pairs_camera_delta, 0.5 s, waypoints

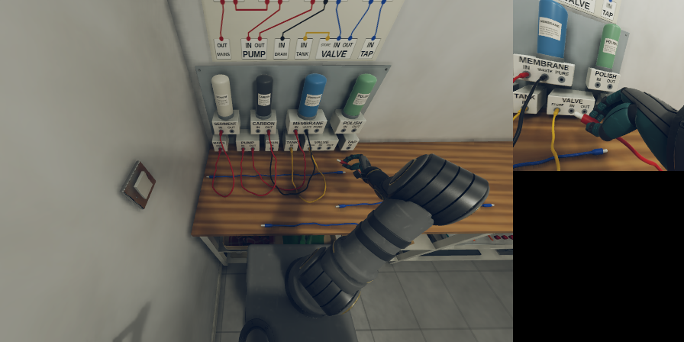R 383 -34 732, -41 2 91, 48 -85 24, 8, tips 14 29 104, 20 49 105, 6 51 105. Base. Head 0 52. Camera 1538, 0 -61 -79

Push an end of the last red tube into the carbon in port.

position x=-103 y=-76 z=-32 rotation rx=+5.4 ry=+4.9 rz=+19.5 grip=-8 thumb thumb_x=+1 thumb_y=+20 thumb_z=-8 index index_x=-2 index_y=-8 index_z=-3 middle middle_x=-1 middle_y=-10 middle_z=-5 | base forward=+0 left=+0 turn_left=+0.0 | head pan=-0.3 tilt=-0.1
